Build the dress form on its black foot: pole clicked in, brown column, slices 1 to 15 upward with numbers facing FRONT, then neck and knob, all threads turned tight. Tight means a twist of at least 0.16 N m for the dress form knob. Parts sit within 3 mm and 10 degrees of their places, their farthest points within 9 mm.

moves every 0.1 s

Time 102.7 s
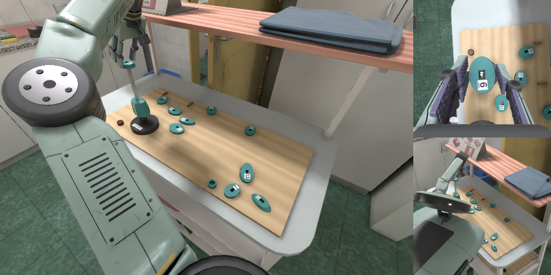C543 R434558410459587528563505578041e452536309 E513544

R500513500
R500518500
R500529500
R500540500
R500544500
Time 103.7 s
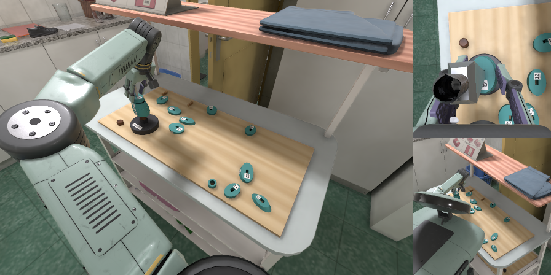C543 R434591410459587528563505578041e440550305 E513544

hold
R500502500
hold
hold
R500501500500500500515
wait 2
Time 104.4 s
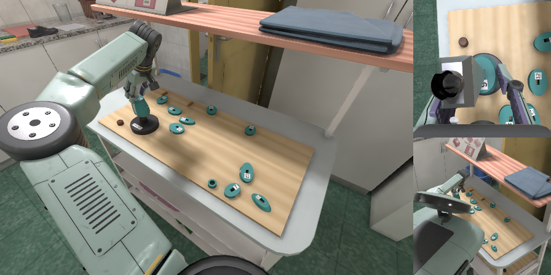C543 R434592410459587528563505578046e440551305 E513544

hold
hold
hold
R502497499
R506492495
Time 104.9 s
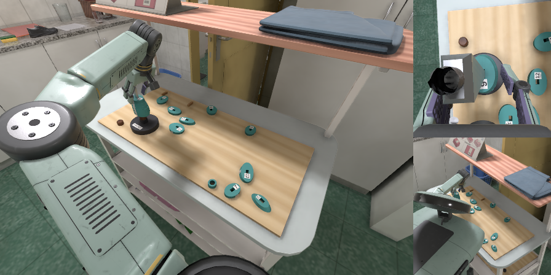C543 R435591409459587528563505578056e440551305 E513544

R514489488500497500500
R524488479501492500500
R531493472502488500500
R536503467502485499500
R538512466501484498500
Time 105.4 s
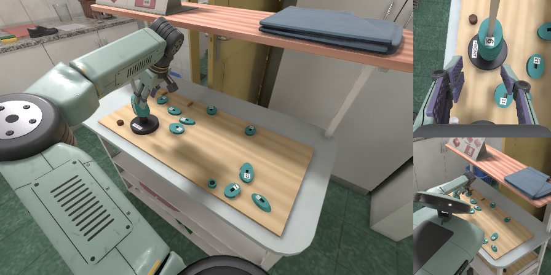C543 R448588398455586523549502587056e439545301 E513544

R537516467501484498500
R537517467501483498500
R538518466500483498500
R539518466500483498500e504505509
R538517467500482497500
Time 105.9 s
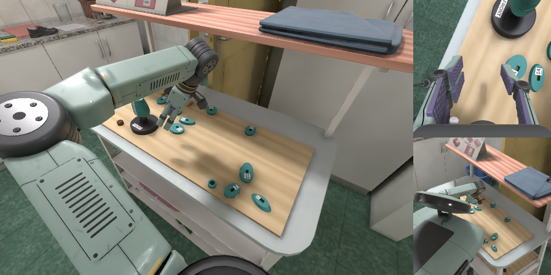C543 R471598378452587510518498598056e441545303 E513544

R539516466500482497500
R539515466500482497500
R539515465500482497500
R539514465500482497500e512495510
R539513465500483498500e515487508
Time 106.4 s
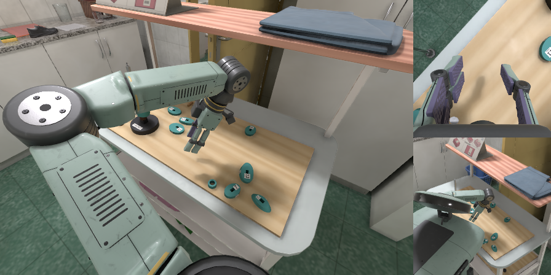C543 R491606360455589496485497599056e445546308 E513544

R539511464499483498500e516490510
R539511463499482498500
R539510464499483498500
R538510464499484498500
R537510464498484499500e515508516
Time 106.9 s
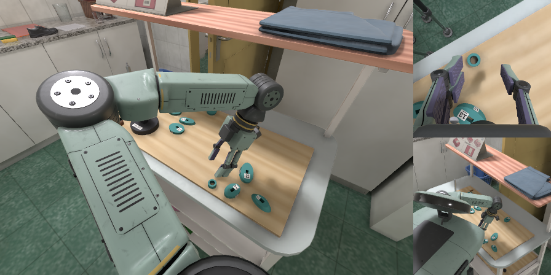C543 R512611340460590483456498590056e453543314 E513544

R532510468497486500500e514510516
R526511474497488500500e513508513
R517510483498492500500
R508507492499496500500
R503505498
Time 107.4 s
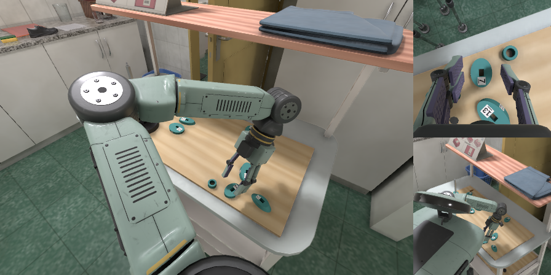C543 R522616330463589474442500582056e459546320 E513544

hold
hold
hold
R500505499500498500500
R500511499500497500500
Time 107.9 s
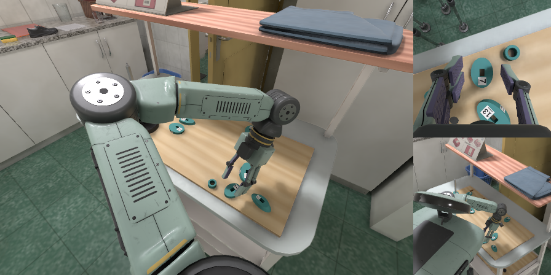C543 R522618330463589473441500581056e459547321 E513544

R500515500
R500516500500500500492
R500513500500500500500
R500508500
hold
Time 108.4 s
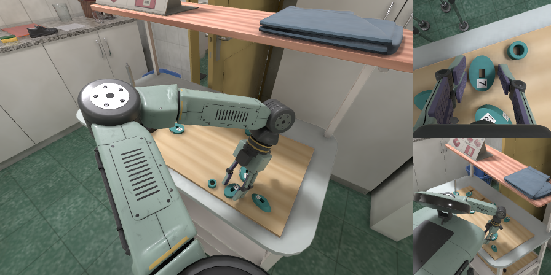C543 R522624330464589473440500580048e459550322 E513544

hold
R500500500500500500488
R500500500
hold
hold
